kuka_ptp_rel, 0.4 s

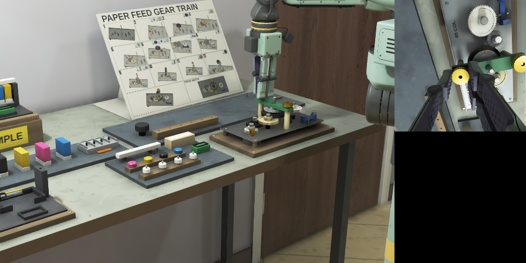R joints 66 115 -74 119 -60 91 159, 609 6 110, 0 0 -100, -98 21 0, 23. Torso joints 553. Base. Camera -505 1156 570, 72 -61 -34, -64 -77 1

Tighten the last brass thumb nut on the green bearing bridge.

PTP_REL {A1 -0.71, A2 -2.17, A3 1.01, A4 0.11, A5 -1.24, A6 1.96, A7 -11.18}
GRIP(38.2)
